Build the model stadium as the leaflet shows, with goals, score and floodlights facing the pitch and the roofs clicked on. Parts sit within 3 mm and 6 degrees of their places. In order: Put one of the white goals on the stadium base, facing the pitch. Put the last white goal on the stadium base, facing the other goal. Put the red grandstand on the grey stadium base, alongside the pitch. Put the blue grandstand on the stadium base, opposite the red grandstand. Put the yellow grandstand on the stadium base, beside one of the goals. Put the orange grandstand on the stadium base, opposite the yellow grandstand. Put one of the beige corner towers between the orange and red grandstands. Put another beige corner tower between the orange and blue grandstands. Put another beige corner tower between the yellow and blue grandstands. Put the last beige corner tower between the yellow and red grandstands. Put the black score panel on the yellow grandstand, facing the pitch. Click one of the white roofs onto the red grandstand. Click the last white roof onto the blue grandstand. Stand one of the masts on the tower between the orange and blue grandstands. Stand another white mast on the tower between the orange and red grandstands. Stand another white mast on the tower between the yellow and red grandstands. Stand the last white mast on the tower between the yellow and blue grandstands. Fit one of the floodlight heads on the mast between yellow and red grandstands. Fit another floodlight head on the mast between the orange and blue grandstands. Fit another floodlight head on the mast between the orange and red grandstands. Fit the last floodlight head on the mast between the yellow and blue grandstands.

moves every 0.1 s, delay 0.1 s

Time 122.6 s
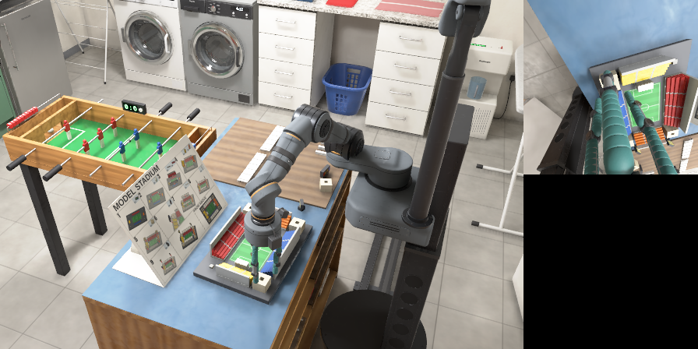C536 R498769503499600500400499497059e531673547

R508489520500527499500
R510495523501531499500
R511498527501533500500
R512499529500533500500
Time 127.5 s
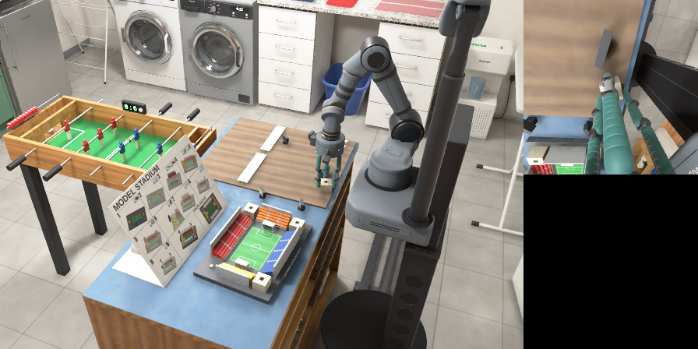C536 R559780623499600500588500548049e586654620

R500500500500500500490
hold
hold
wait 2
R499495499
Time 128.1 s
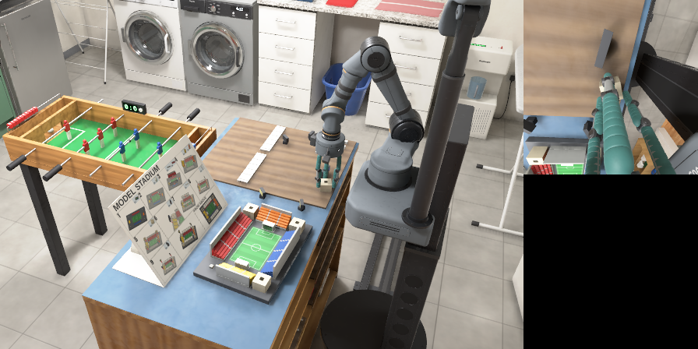C536 R559780623499600500588500548049e586654620

R496489496500499500500
R487483488500497500500
R478481480500496500500
R468482472500494500500
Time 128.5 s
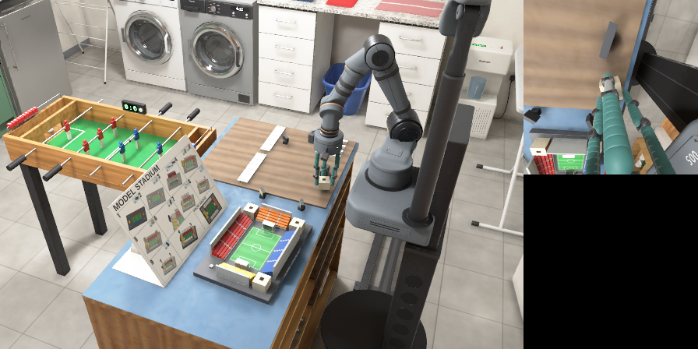C536 R555775620499600501587501550049e588652619

R462485466500492500500
R460488464500492499500
R460489463499492500500
R460490463499491501500
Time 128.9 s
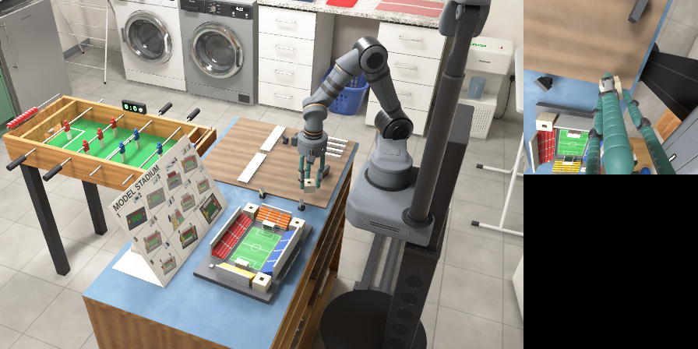C536 R539768606500600501581499559049e580652614

R460491463499491501500
R459491463500491500500
R459491463500491500500
R459492462500491501500
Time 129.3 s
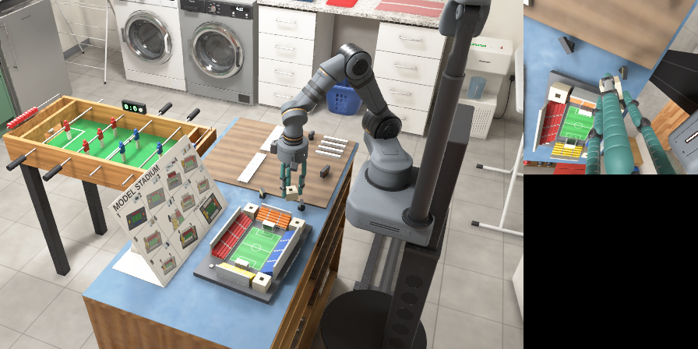C536 R521764590500600501572499569049e567655608

R460492462499491501500e471513481
R460492462499490501500
R461492462499489501500
R460493461500489501500
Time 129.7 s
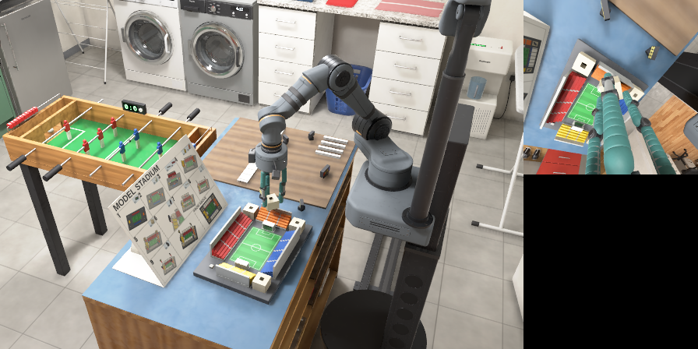C536 R504760573500600500561500579049e552660599

R460493461500489501500
R461493460500488501500
R462493460499487501500
R463494459500486501500
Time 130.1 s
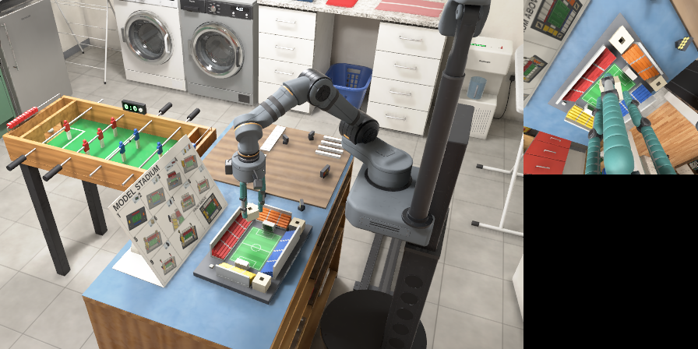C536 R489758559501600500549500587049e537666587

R463494458500484502500
R464495457500482502500
R465497457499481501500
R468502457499480501500
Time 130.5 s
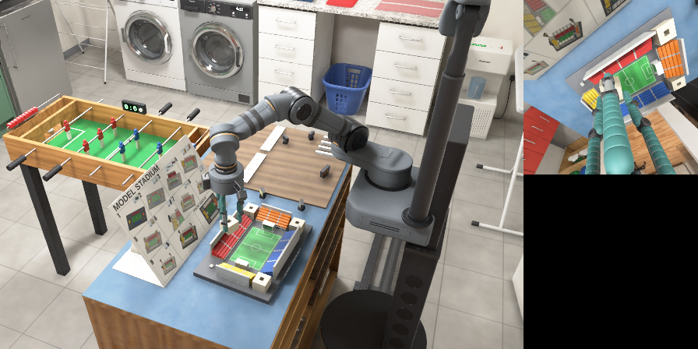C536 R471755539500600500523500597049e522673572

R471508459500479501500
R479518467500483502500
R486527477500488502500
R493532490499493501500
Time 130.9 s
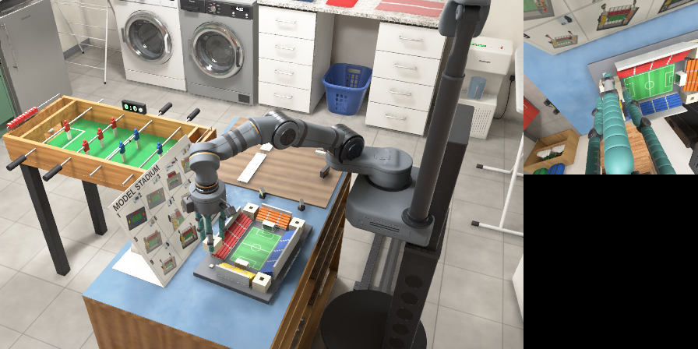C536 R460760523500600500497500600049e510683556

R497531498e495521501
R499524501e499515505
R500514501
R501506500
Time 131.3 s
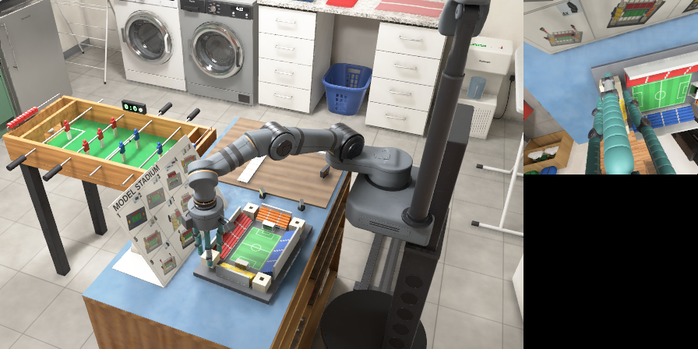C536 R459772521500600500492500600049e508691553

hold
hold
R499500501
hold
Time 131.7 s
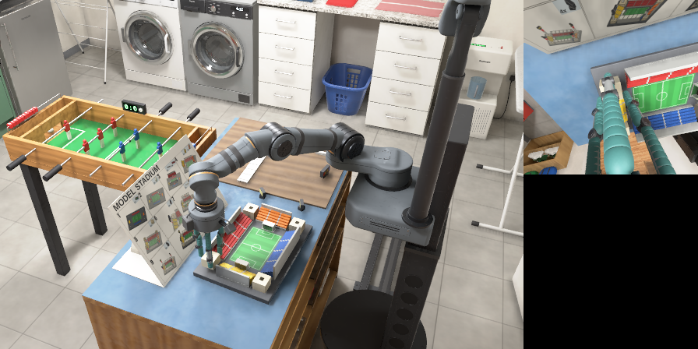C536 R459773521500600499492501600049e508692554

hold
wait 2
R500502501
R500504501
R501505502500499501500
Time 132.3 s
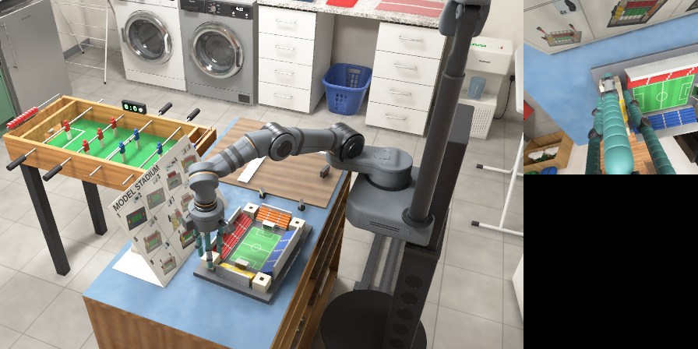C536 R459773521500600499492500600049e508692554

R501505501
R501505500
R500506500
R500506500
